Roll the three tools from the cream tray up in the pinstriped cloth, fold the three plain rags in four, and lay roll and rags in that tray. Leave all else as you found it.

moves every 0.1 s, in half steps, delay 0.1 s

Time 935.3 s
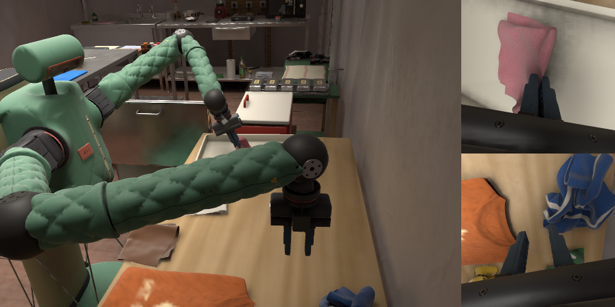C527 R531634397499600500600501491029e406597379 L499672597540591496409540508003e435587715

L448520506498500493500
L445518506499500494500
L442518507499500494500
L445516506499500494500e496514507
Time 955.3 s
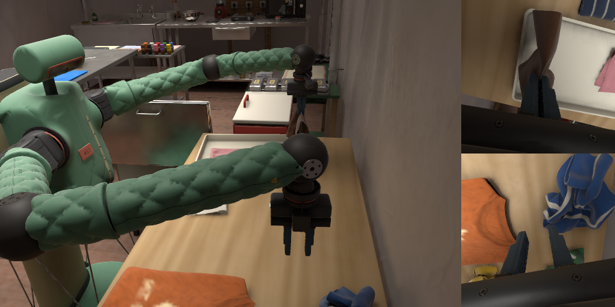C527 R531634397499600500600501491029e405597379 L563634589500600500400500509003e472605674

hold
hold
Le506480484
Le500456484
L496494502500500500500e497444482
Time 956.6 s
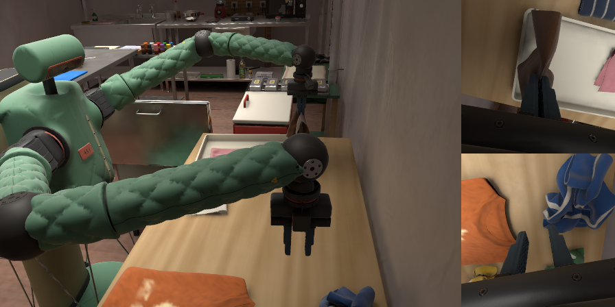C527 R531634397499600500600501491029e405596379 L563635589500600500400500509003e464577671

Le501468464
L497496503
hold
hold
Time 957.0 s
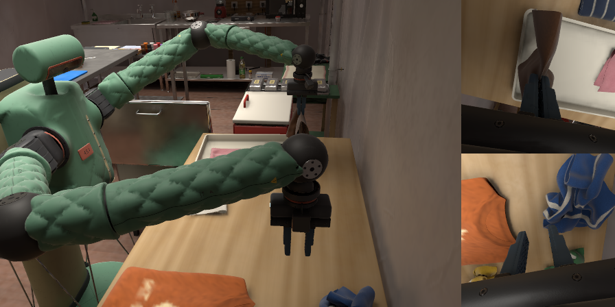C527 R531634397499600500600501491029e406596379 L563634589500600501400500509003e462568667

hold
hold
hold
hold
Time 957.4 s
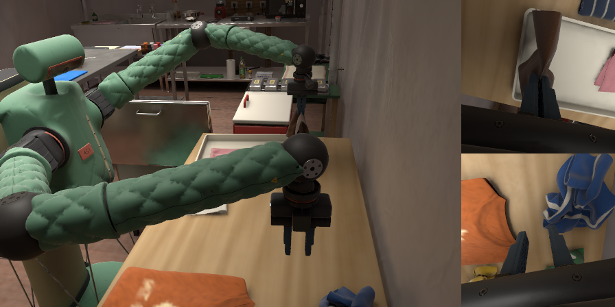C527 R531634397499600500600501491029e405596379 L563634589500600500400500509003e462568668

hold
hold
hold
hold
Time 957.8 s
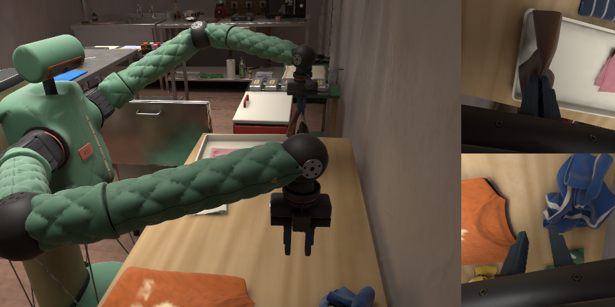C527 R531634397499600500600501491029e405596379 L563634589500600500400500509003e462568668

L498502506
L497510513
L496522523499498502500
L495530527
L491540526
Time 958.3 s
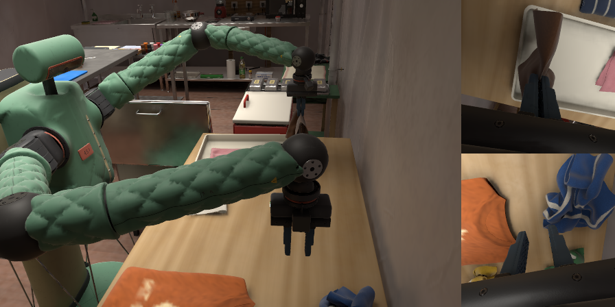C527 R531634397499600500600501491029e406596379 L563638592499600500400499509003e462571671

L486542523500500497500
L479542516499500492500e499516517
L472536508497500485500e492508522
L465534505498500480500
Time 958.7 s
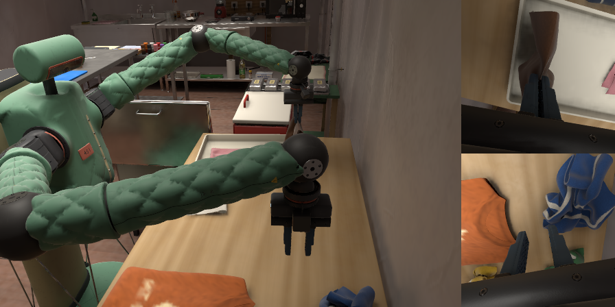C527 R531634397499600500600501491029e405596379 L560648596504600500400504509003e459572678

L459532502498500477500
L456534505498500477500
L456530505497500479500e486522538
L456528503497500479500e490536541
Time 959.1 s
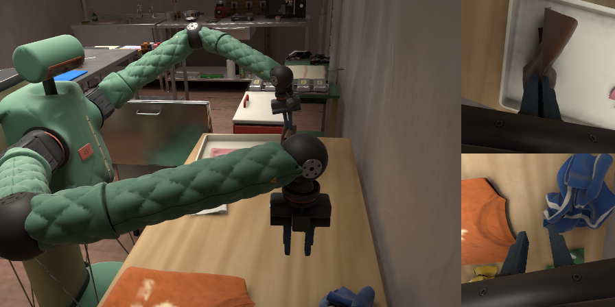C527 R530634397499600500600501491029e406596379 L551655596520598498402520508003e452573688

L456528503498500477500e489534538
L455526504498500477500
L453524503498500480500e490528531
L452526502497500482500e494544532
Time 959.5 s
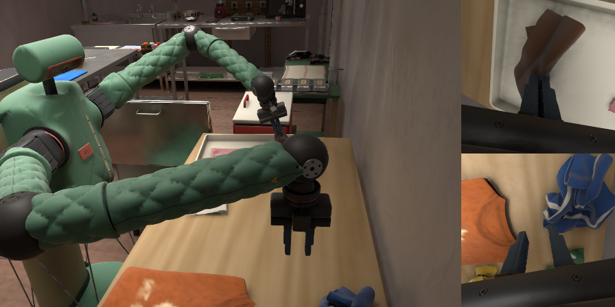C527 R531634397499600500600501491029e406596379 L543661597534594497406534508003e448576695

L455528501498500483500e495540527
L456526503497500485500e495526519
L455526501499500486500
L453526503499500486500
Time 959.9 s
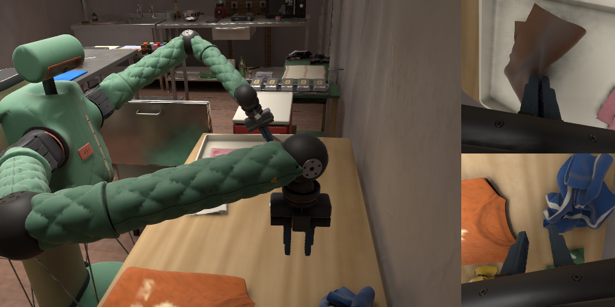C527 R531634397499600500600501491029e406596379 L532668597547588496412547507003e444583705

L453526503499500486500
L453524503497500487500
L451524503499500489500
L449524502501500490500e501532511
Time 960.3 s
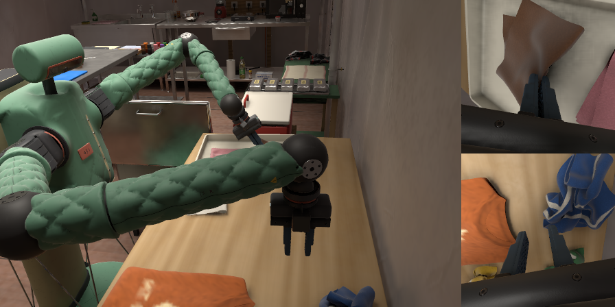C527 R531634397499600500600501491029e406596379 L523674597555583495417556507003e441588709

L451522503499500492500e500548516
L453518503498500493500e500544513
L461516504499500494500
L472510503
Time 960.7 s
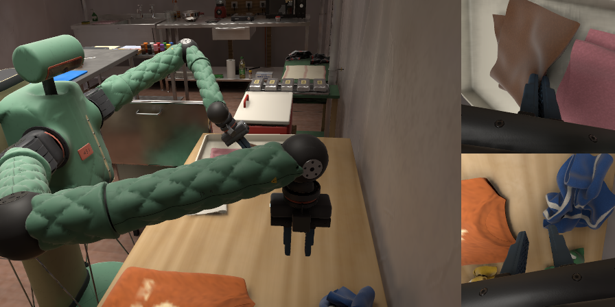C527 R531634397499600500600501491029e406597379 L513679597560580495421561507003e439595714

L480506502
hold
hold
L499498502
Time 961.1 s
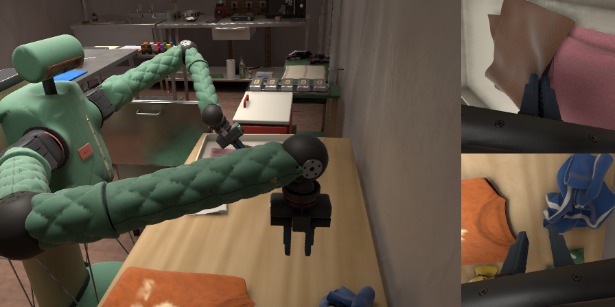C527 R531634397499600500600501491029e406597379 L509680597561579495421561507003e439596714

hold
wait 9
L497498503498500499510
L497498503498500499504
L499500502501500498511
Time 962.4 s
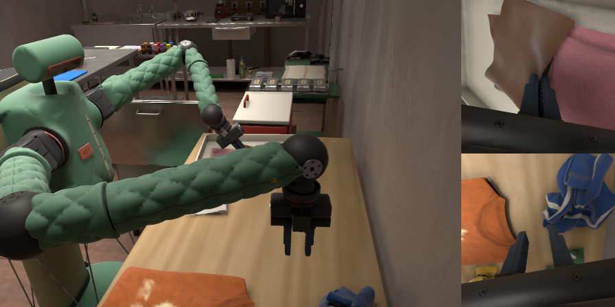C527 R531634397499600500600501491029e406597379 L509680597561579494421561507013e439596715

L499500502501500498500
L499500502498500499511
L499500502498500499500
hold
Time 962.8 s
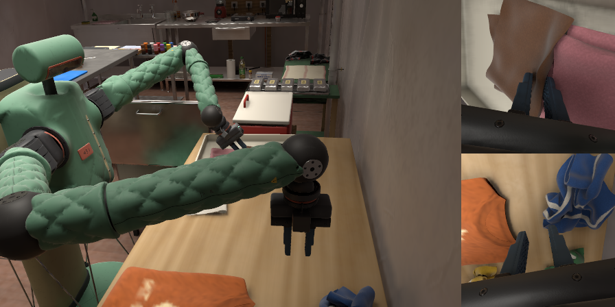C527 R531634397499600500600501491029e406597379 L510681597561579494422562506017e439597714

hold
hold
L493492502
L486484504500500500503
L478474505
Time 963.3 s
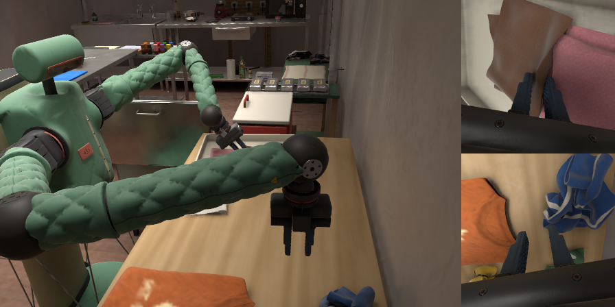C527 R531634397499600500600501491029e406597379 L508679597562579495422562507017e438597715

L473464504502500501507
L476456498503502513500e498468490
L482454490505504525506e507454480
L485452480504504532500e517452467
